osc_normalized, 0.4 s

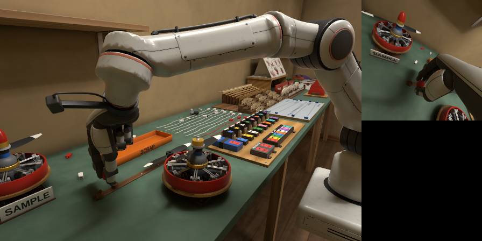R 543 542 53, -1 -2 -100, 94 -34 0, 18, tips 21 46 176, 33 84 178, 8 86 178, -14 62 79, -32 60 72. Base. Camera 111 821 334, 59 -76 -29, -79 -62 1

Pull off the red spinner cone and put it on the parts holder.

[0.026, 0.030, -0.023, 0.000, 0.000, 0.000, 0.96, -0.001, -0.007, 0.003, 0.000, 0.000, 0.000, 0.000, 0.000, 0.000, 0.000, 0.000, 0.000, 0.000, 0.000, 0.000, 0.000, 0.000, 0.000]
